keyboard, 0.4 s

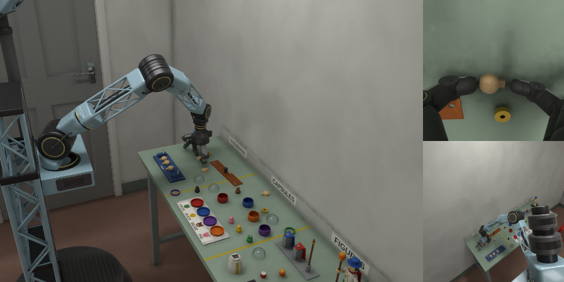R -39 1134 1908, -2 100 1, -43 -2 90, 46, tips 0 -36 158, 30 125 157, 0 34 160, -30 124 157. Base. Camera 1138, 1 47 88, 100 -2 0

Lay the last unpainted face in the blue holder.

> a1 w2 x7 thumb 0 3 0 middle 0 -5 0
